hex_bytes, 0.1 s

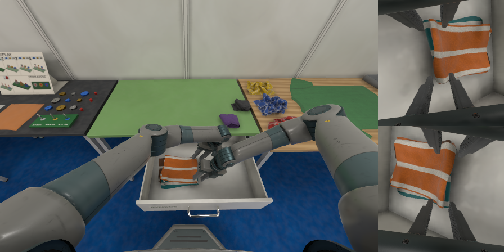R 51 765 299, -43 90 0, 90 43 1, 38. L 50 764 424, -43 90 0, -90 -43 -1, 38. Base. Head 0 48. Camera 1467, 0 75 67, 100 0 0

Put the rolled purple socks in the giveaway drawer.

8027F17AD7B28077FDB468018117AB84E800800B41800800800800800
